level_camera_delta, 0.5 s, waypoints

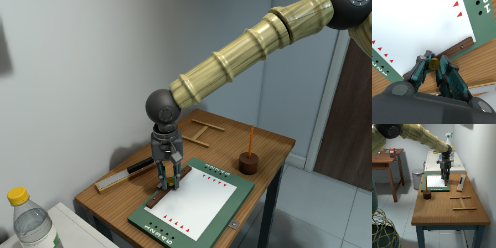R -65 543 572, 0 100 -1, -99 0 -10, 22. Base. Camera 1375, -2 53 85, 100 4 0

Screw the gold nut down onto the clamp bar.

R499498501501574499511
